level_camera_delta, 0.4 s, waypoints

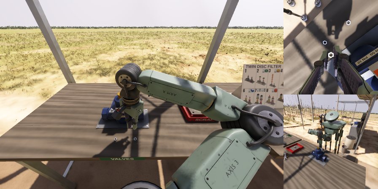R -41 372 279, -1 100 1, -77 -1 64, 11. Base. Camera 464, 0 58 82, 100 0 0

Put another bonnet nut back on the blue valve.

R563455566499516499495 B500500500
